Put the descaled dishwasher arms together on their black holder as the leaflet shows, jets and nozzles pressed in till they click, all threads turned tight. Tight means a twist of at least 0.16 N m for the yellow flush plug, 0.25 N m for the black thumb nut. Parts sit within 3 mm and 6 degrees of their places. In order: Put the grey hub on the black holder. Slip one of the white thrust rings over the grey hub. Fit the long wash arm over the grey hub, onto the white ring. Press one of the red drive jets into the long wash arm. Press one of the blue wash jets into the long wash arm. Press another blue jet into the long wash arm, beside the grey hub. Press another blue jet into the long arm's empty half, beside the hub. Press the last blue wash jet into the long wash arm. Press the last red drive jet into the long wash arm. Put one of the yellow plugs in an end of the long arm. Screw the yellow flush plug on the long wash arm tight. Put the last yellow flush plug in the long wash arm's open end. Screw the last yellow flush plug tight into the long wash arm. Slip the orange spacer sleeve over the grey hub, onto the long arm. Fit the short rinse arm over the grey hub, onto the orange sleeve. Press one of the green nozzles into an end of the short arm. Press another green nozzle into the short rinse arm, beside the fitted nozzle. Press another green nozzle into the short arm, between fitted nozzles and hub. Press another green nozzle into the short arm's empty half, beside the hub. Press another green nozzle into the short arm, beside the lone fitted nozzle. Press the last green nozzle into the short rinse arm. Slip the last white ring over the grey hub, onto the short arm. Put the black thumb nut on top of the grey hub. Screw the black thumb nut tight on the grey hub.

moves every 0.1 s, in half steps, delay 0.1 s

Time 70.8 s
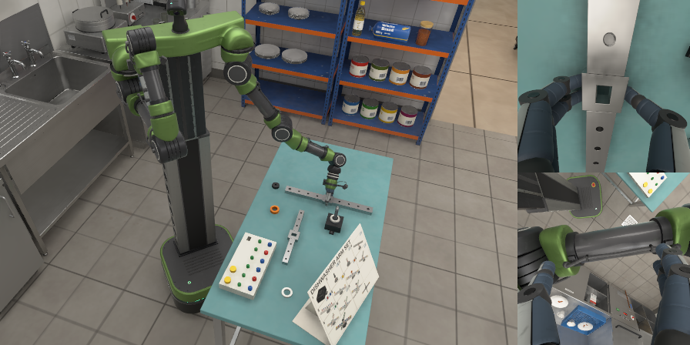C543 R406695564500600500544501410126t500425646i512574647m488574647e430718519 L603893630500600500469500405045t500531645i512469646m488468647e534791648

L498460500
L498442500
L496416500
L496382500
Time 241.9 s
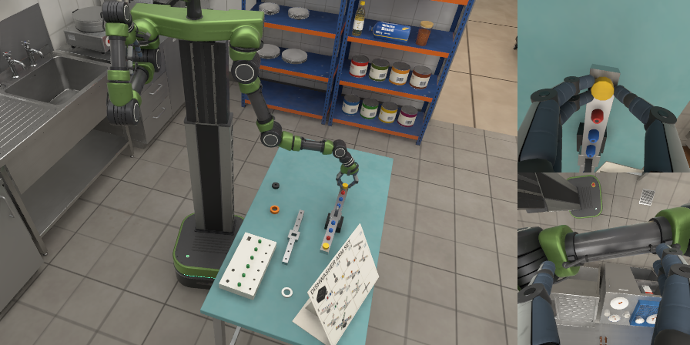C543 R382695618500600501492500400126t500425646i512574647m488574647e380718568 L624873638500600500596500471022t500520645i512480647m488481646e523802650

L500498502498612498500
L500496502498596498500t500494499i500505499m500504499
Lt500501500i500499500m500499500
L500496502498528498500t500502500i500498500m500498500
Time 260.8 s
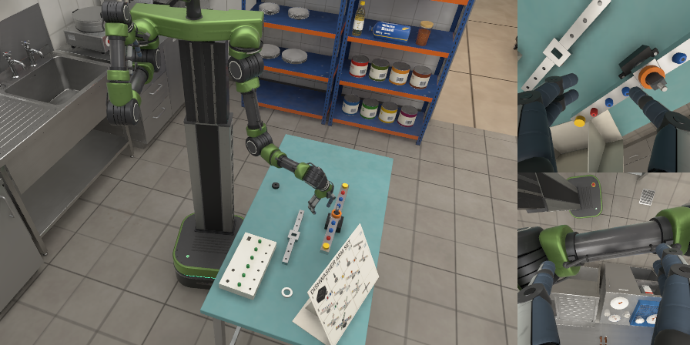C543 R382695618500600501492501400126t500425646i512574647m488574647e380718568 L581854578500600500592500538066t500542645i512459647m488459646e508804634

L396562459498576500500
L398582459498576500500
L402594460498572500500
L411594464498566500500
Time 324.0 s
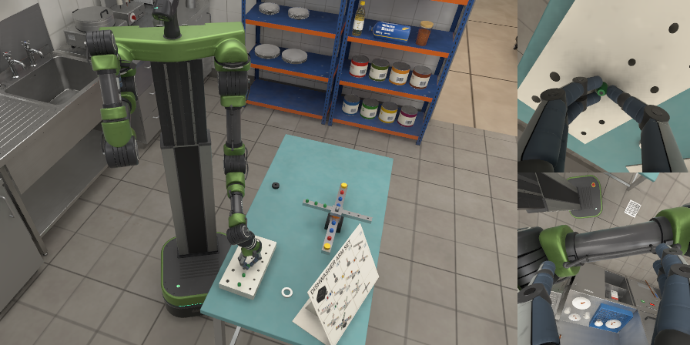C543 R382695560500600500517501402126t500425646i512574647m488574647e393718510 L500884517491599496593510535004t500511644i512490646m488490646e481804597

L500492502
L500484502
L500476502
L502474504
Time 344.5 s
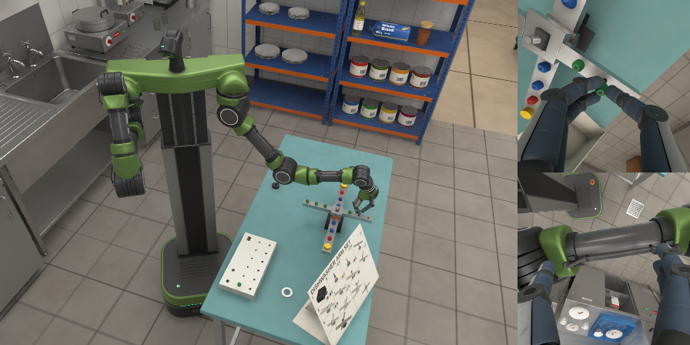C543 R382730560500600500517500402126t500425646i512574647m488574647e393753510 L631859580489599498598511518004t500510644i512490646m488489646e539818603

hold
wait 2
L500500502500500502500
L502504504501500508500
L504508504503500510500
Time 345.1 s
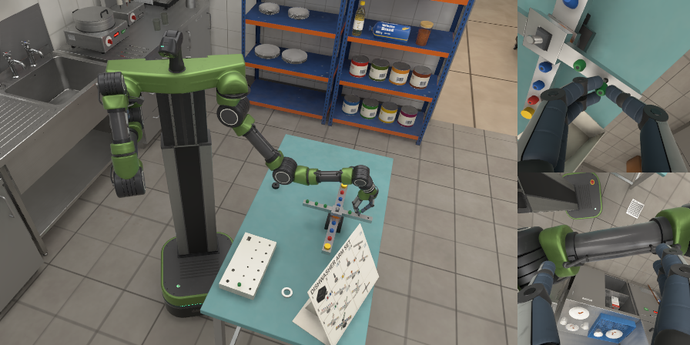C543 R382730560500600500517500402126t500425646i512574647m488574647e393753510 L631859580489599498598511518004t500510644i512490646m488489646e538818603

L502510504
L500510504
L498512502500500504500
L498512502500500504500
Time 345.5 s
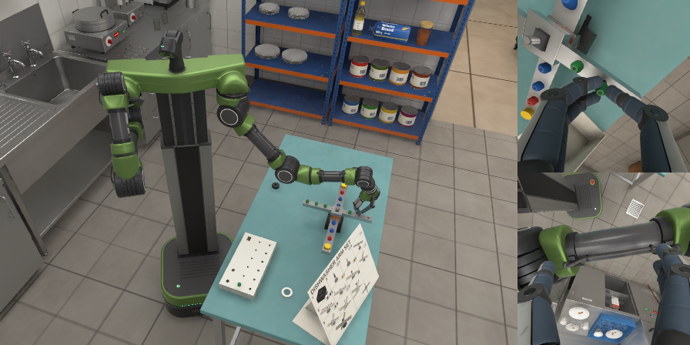C543 R382730560500600500517500402126t500425646i512574647m488574647e393753510 L632860580485599499597515518004t500510644i512490646m488489646e541816602

L502512500503500508500
L502512500503500510500
L502514500503500510500
L500514502503500508500
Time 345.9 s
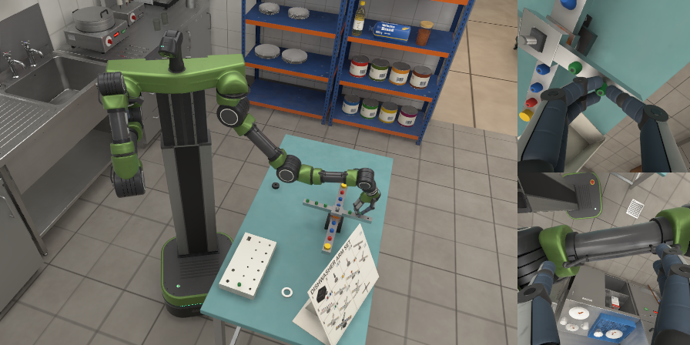C543 R382730560500600500517500402126t500425646i512574647m488574647e393753510 L632862580481598500597519518003t500510644i512490646m488489646e543814602

L500514502
L498516502
L496516502
L494518503
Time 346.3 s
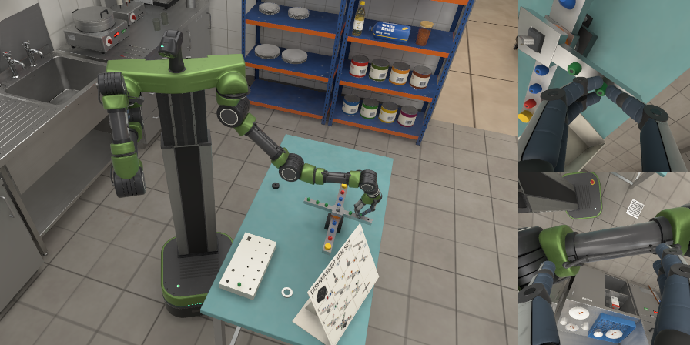C543 R382730560500600500517500402126t500425646i512574647m488574647e393753510 L633864580478598501596521518003t500510644i512490646m488489646e545811601

L494520503
L494522503
L494524503
L494526503
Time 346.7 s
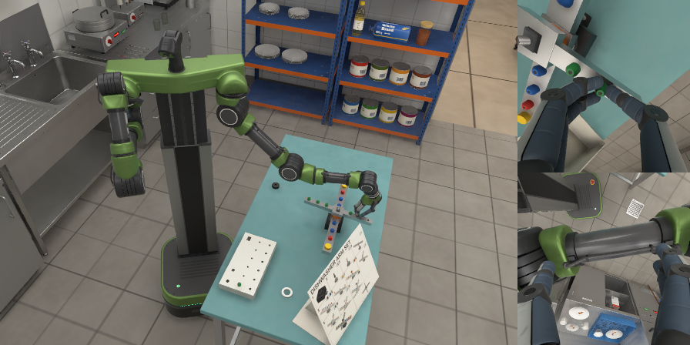C543 R382730560500600500517500402126t500425646i512574647m488574647e393753510 L633866580478598501596521518003t500510644i512491645m488489646e546811601

L494526503
L498500502500500500500t500485493m500513495
hold
hold
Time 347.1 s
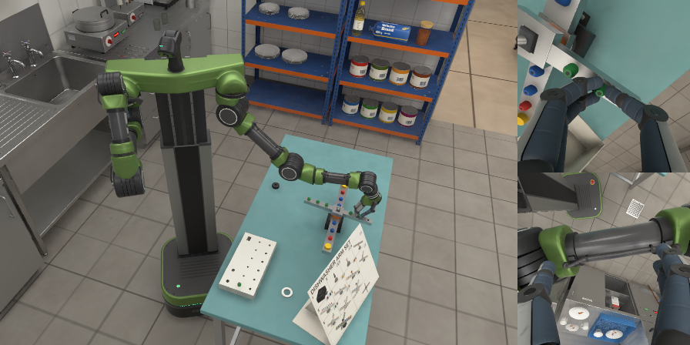C543 R381730560500600500517500402126t500425646i512574647m488574647e393753510 L633866580479598501596521518003t500509643i512490645m488488646e546811601

hold
L498500502
hold
hold
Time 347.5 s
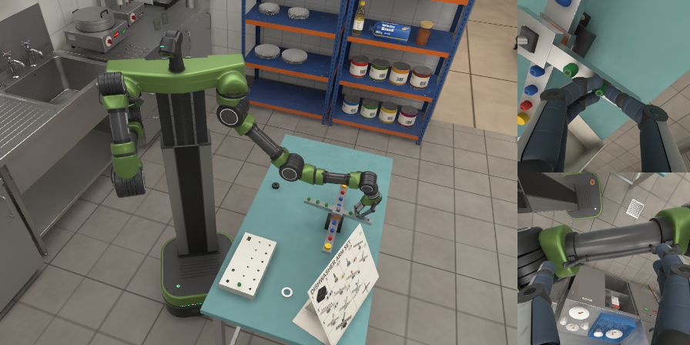C543 R382730560500600500517501402126t500425646i512574647m488574647e393753510 L633866580478598501596521518003t500509643i512490645m488488646e546811601

L498498502500500496500
L496492502497500492500
L494488503497500488500
L492484503495500486500
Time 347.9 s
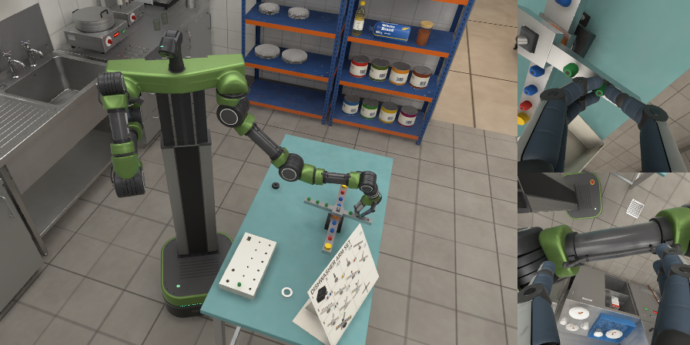C543 R382730560500600500517500402126t500425646i512574647m488574647e393753510 L633866580479598501596520518003t500509643i512490645m488488646e545812601

hold
hold
L498494502
hold
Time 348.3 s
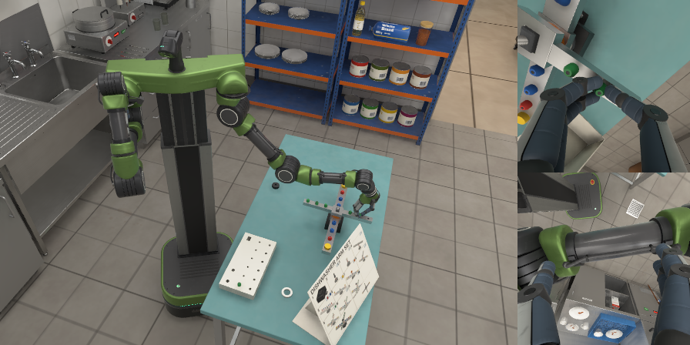C543 R382730560500600500517500402126t500425646i512574647m488574647e393753510 L632864580485599499597515518003t500509643i512490646m488488646e541816602

hold
Lt500492496i500507497m500508497
L498494502t500499500i500501500m500501500
Lt500501500i500499500m500499500
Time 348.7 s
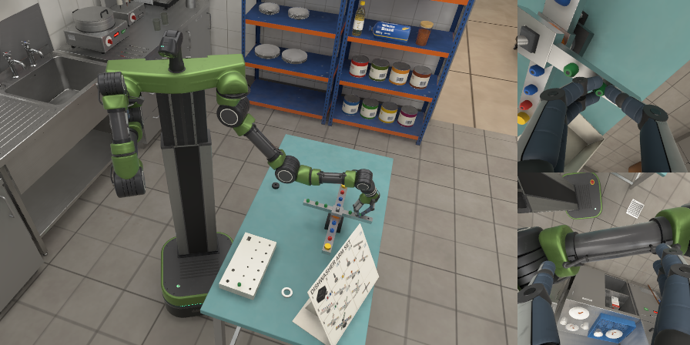C543 R382730560500600500517500402126t500425646i512574647m488574647e393753510 L633864580485599499597515518003t500509643i512490646m488488646e541816602

L498490500t500503500i500498500m500498500
L498480500t500504500i500497500m500497500
L496468498t500506501i500494500m500495500
L483458491t500507501i500494500m500495500
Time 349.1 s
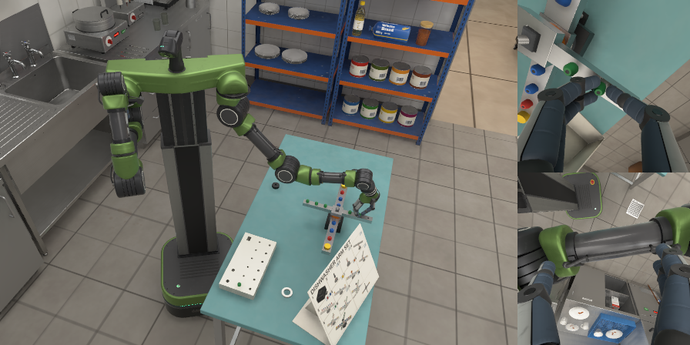C543 R382730560500600500517500402126t500425646i512574647m488574647e393753510 L632863580485599499597515518009t500512644i512486646m488485647e541816602

L462454481500502500500t500506501m500497500
L430452460500504500500t500504501i500498500
L398454441500506500500
L375466425500508498500
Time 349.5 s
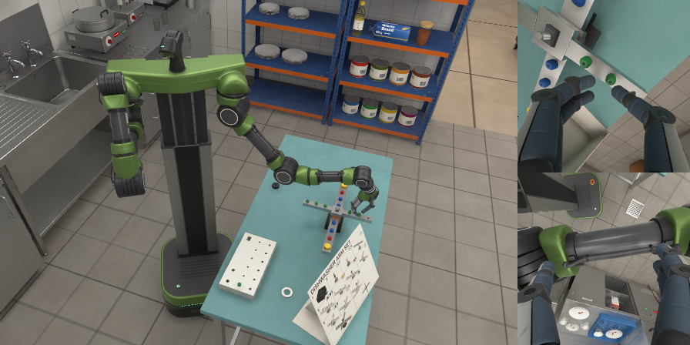C543 R382730560500600500517500402126t500425646i512574647m488574647e393753510 L628857577485599499597515517021t500519645i512481646m488481647e539818601

L358480416500510498500
L352492413500510500500
L350496411500510500500
L350498411500510500500
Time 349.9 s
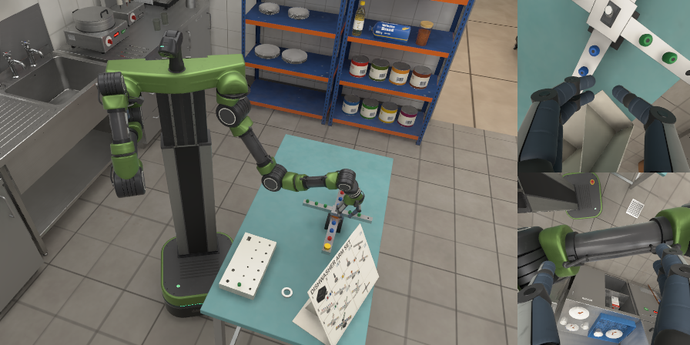C543 R382730560500600500517501402126t500425646i512574647m488574647e393753510 L608853564487599499598513512022t500520645i512481646m488481647e525827598

L348498411500512500500
L348498411498512500500
L348498409498510500500
L348498409498510500500
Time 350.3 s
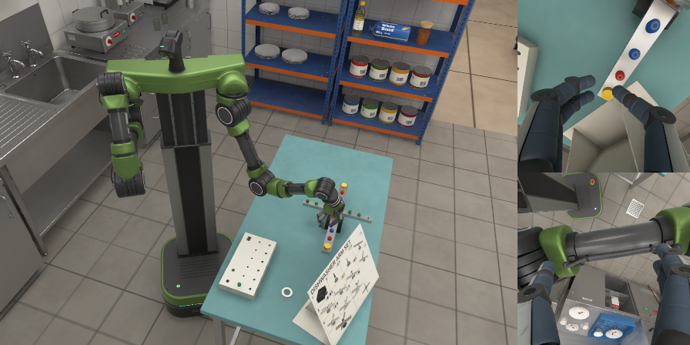C543 R382730560500600500517501402126t500425646i512574647m488574647e393753510 L584852550488599500599512506022t500520645i512481646m488481647e511833596

L350498409500510500500
L350500411500510502500
L350500411500510502500
L350500411500510500500
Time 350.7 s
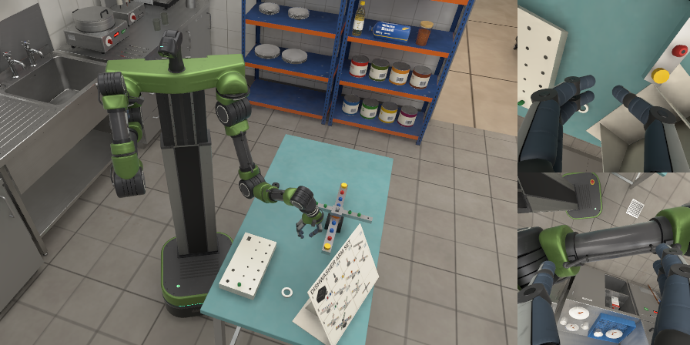C543 R382730560500600500517501402126t500425646i512574647m488574647e393753510 L560852535489599500599511501022t500520645i512481646m488481647e500835594

L350498411500512500500
L350498411498512500500
L350498411498510500500
L352504411498510500500
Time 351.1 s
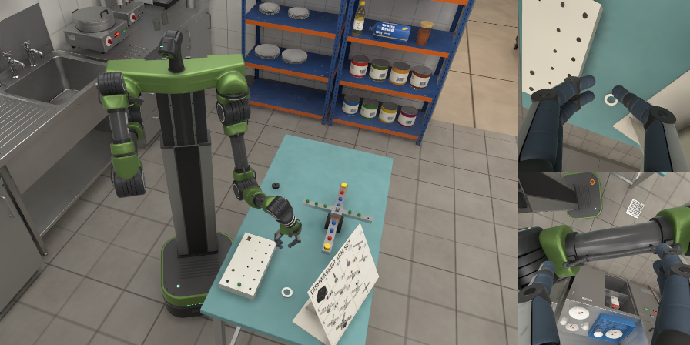C543 R382730560500600500517501402126t500425646i512574647m488574647e393753510 L536852521489599501599511495022t500520645i512481646m488481647e493836590

L356512412500510500500
L362536418500510500500
L371562423500510500500
L381584430498508500500
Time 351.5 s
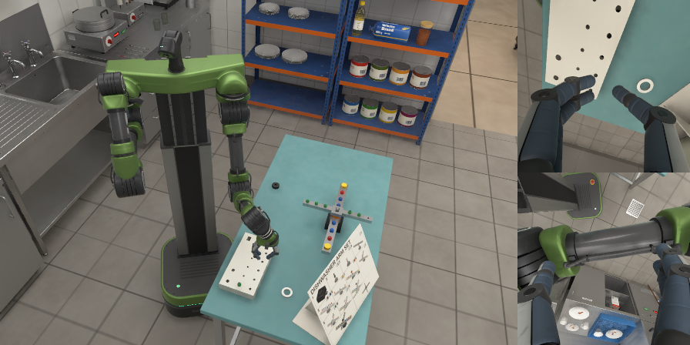C543 R382730560500600500517500402126t500425646i512574647m488574647e393753510 L513855506490599502599510489022t500520645i512481646m488481647e486834584

L394594439498508500500
L420584455
L445566469
L471540484
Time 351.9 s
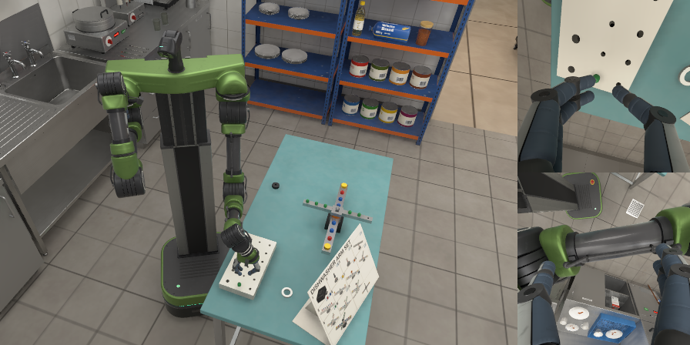C543 R382730560500600500517500402126t500425646i512574647m488574647e393753510 L495868495491600503598510485022t500520645i512481646m488481647e480833581

hold
hold
L500502502
hold
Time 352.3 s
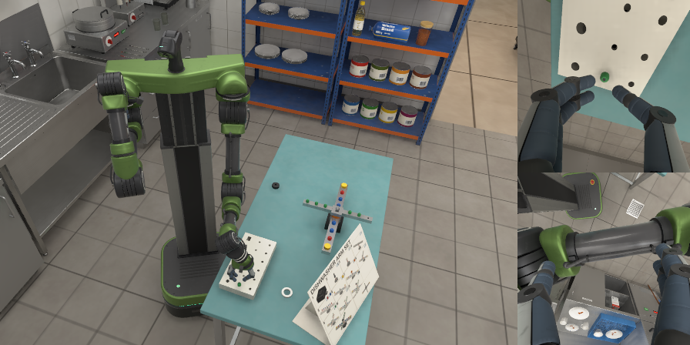C543 R382730560500600500517500402126t500425646i512574647m488574647e393753510 L491873493490600502598510485022t500520645i512481646m488481647e479833580

hold
L500512502
L502526502
L502544504
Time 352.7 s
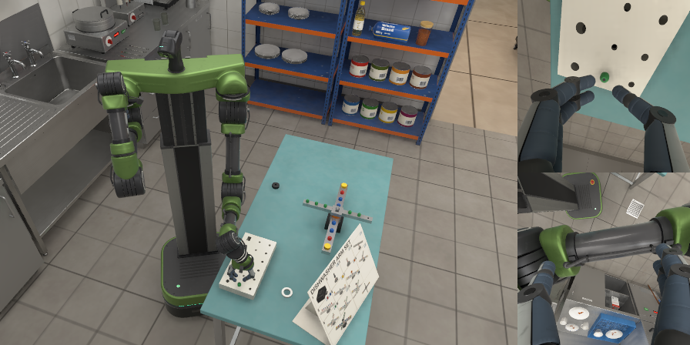C543 R382730560500600500517500402126t500425646i512574647m488574647e393753510 L491874493490599502598510485022t500520645i512481646m488481647e479833580

L502550504
L500546504
L500534502t500497500i500504500m500504500
Lt500496500m500505500
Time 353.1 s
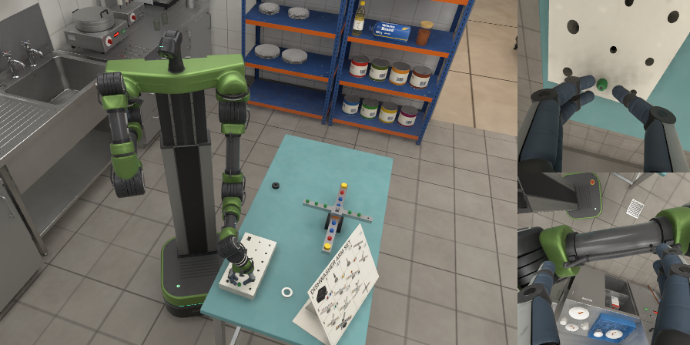C543 R382730560500600500517500402126t500425646i512574647m488574647e393753510 L492881493490599502598510485022t500520645i512481646m488481647e479833581

L500508502t500496500i500504500m500505500
Lt500496500i500505500m500505500
L498504502500502502500t500496500m500505500
Lt500496501i500505500m500505500
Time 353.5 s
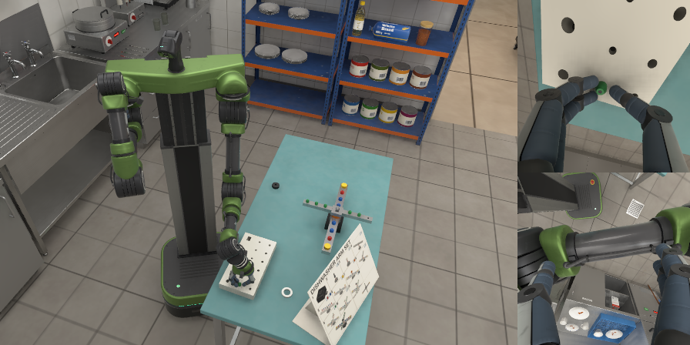C543 R382730560500600500517500402126t500425646i512574647m488574647e393753510 L492883493490600502598510485013t500515645i512485646m488486647e479833581

L498502502t500497501i500499500m500500499
Lt500499499i500502499m500503499
Lt500492496i500508497m500509497
Lt500485492i500514494m500514494
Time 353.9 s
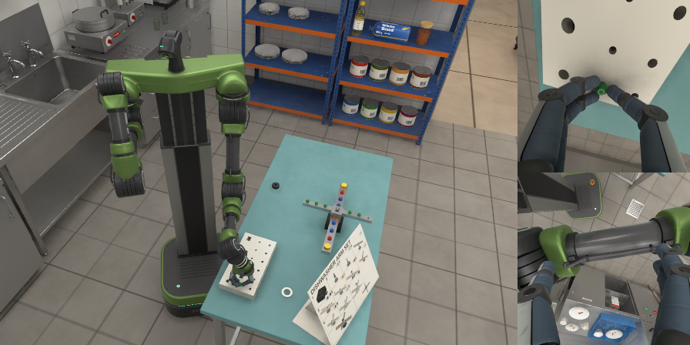C543 R382730560500600500517500402126t500425646i512574647m488574647e393753510 L492883493490599502598510484008t500512645i512487647m488487647e479833581

Lt500484492i500514494m500515494
L500492504
L500484504m500514494
L500476502
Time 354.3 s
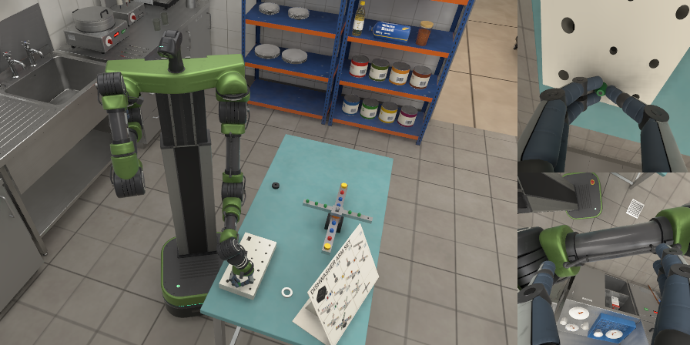C543 R382730560500600501517501402126t500425646i512574647m488574647e393753510 L492884493489599502598511484003t500510643i512490645m488490646e479833582

L502474504
L519476512500498500500
L544482526
L580482547500496500500
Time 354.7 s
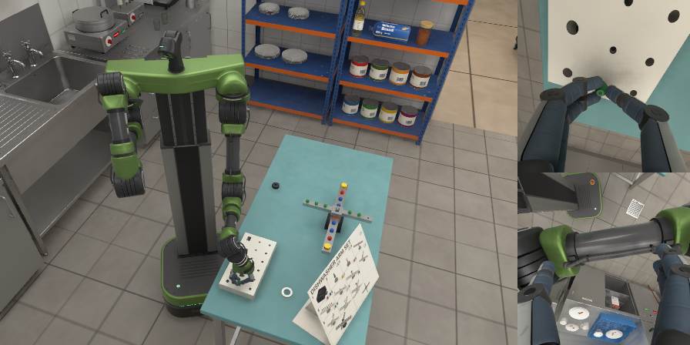C543 R382730560500600500517500402126t500425646i512574647m488574647e393753510 L492880494489599502598511484003t500510643i512490645m488490646e479833582

L612480565
L635478579500496500500
L646476584500496500500
L648476585500496498500
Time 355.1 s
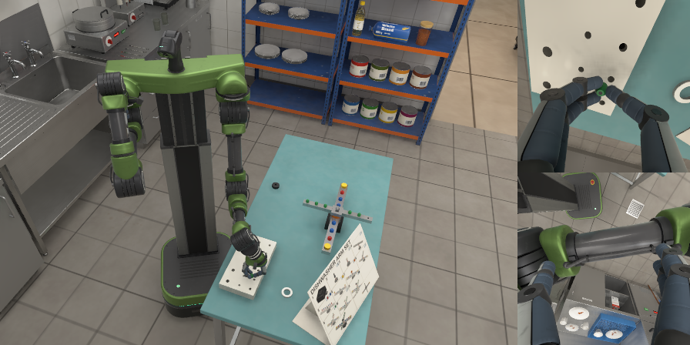C543 R382730560500600501517501402126t500425646i512574647m488574647e393753510 L508877502489599502598511486003t500510643i512490645m488490646e484836588

L648476585500494498500
L648476585
L648474585500494498500
L650474587
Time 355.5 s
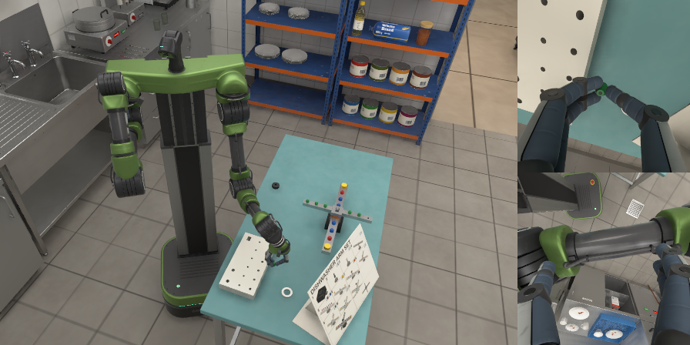C543 R382730560500600500517500402126t500425646i512574647m488574647e393753510 L532874515489599501599511488003t500510643i512490645m488490646e489838595

L650474587500496498500
L650474587502496498500
L648474585502494498500
L648474585
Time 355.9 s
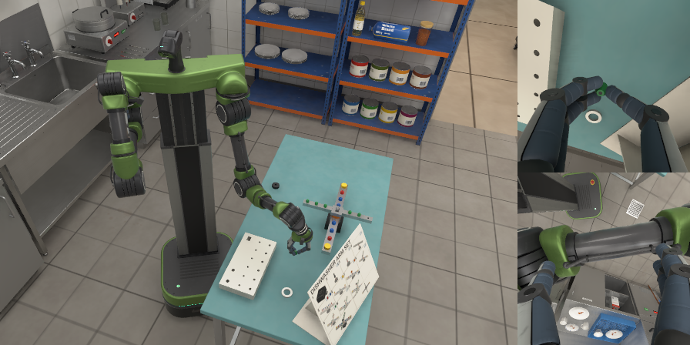C543 R382730560500600500517501402126t500425646i512574647m488574647e393753510 L556870529489599501599511491003t500510643i512490645m488490646e496837597

L648476585500494500500
L648474585
L648474587500496498500
L648474587500496498500
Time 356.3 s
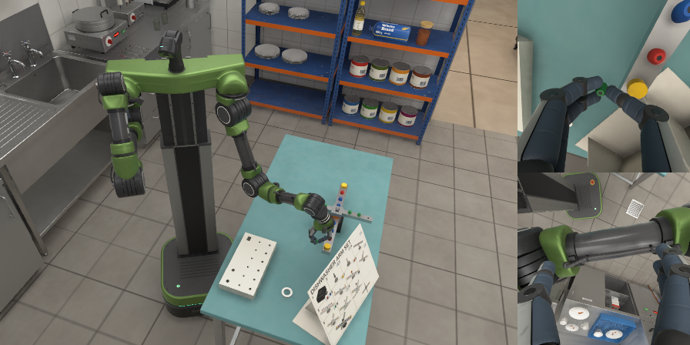C543 R382730560500600500517500402126t500425646i512574647m488574647e393753510 L580866542488599501599512494003t500510643i512490645m488490646e506835597

L648474587500494498500
L648474587i500511496m500515493
L646472586500494498500
L648472585
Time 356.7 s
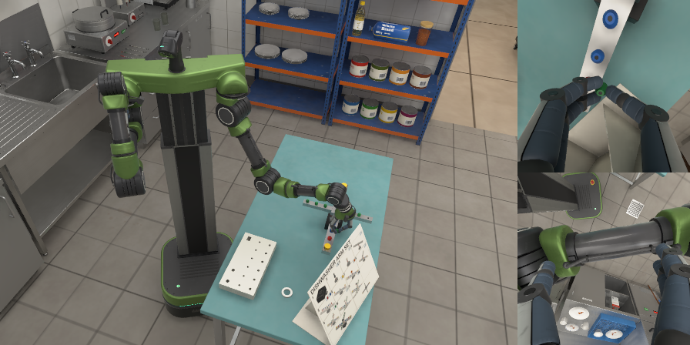C543 R382730560500600500517500402126t500425646i512574647m488574647e393753510 L604863555488599500599512496003t500510643i512490645m488490646e521829597

L646472586500496498500
L642476584500496498500
L631482579500496498500
L600492562500496498500
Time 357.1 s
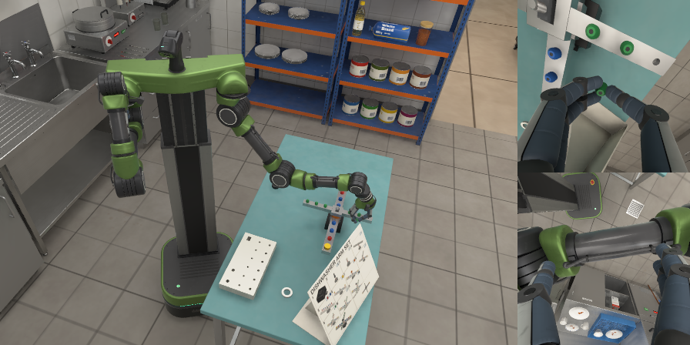C543 R382730560500600500517500402126t500425646i512574647m488574647e393753510 L628859569488599500599512499003t500510643i512490646m488490646e538818599

L568500540
L534504521
hold
hold
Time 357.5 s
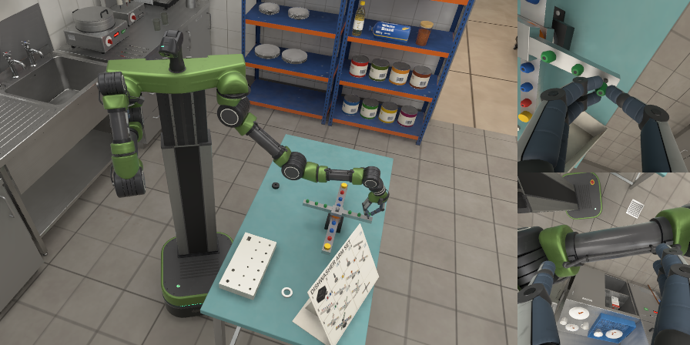C543 R382730560500600500517500402126t500425646i512574647m488574647e393753510 L642859577488599500599512500003t500510643i512490646m488490646e548808601

hold
hold
hold
L496500502
L494504501500500502500
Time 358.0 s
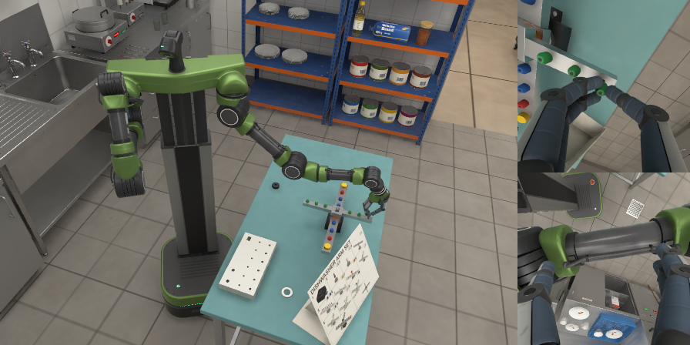C543 R382730560500600500517501402126t500425646i512574647m488574647e393753510 L643859577489599500599511500003t500510643i512490646m488490646e548808601

L494508499
L496510498
L496510498500500502500
L496512500
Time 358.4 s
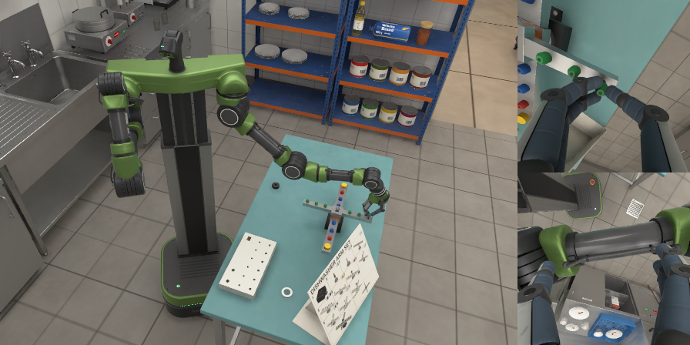C543 R382730560500600500517500402126t500425646i512574647m488574647e393753510 L643860576488599500599512500003t500510643i512490646m488490646e548808601

L498512502500500504500
L500512502503500506500
L502512502503500508500t500486494i500512495
L502512500503500510500
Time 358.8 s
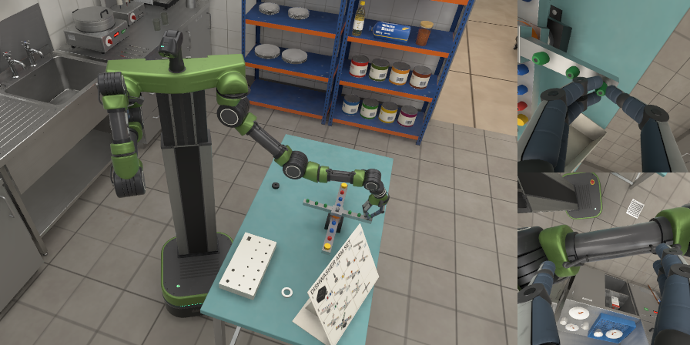C543 R382730560500600500517500402126t500425646i512574647m488574647e393753510 L643862576486599501599514500003t500510643i512490646m488490646e550806600

L502514500503500510500
L502514500503500508500
L500514500503500506500
L498514500
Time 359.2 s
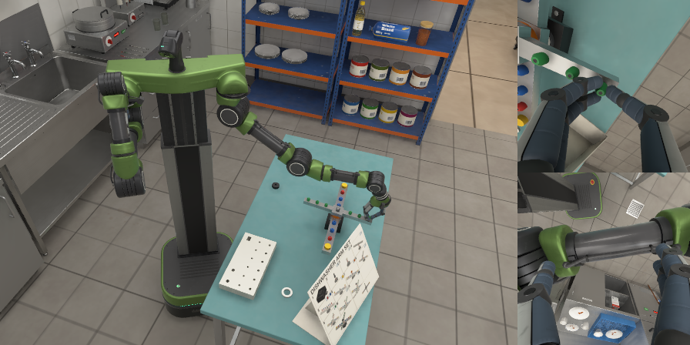C543 R382730560500600500517500402126t500425646i512574647m488574647e393753510 L643865576481598502598519501003t500510644i512490646m488490646e554800599

L496514502
L494516503
L494518503
L494520503
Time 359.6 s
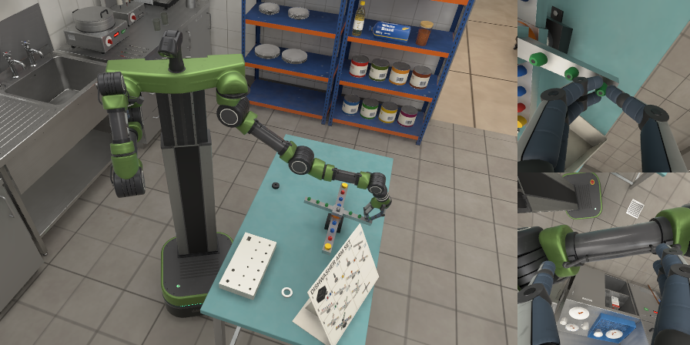C543 R382730560500600500517500402126t500425646i512574647m488574647e393753510 L644866576480598503598520501003t500510644i512490646m488490646e555798599

L494522503
L494524503
L494526503
L494528503
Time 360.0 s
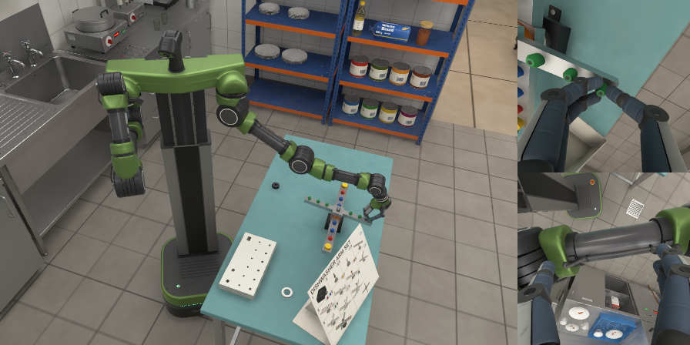C543 R382730560500600500517500402126t500425646i512574647m488574647e393753510 L644868576480598503598520501003t500510643i512491645m488490646e556797598

L498500502500500500500t500486494i500512495m500514495
L494504503
hold
hold
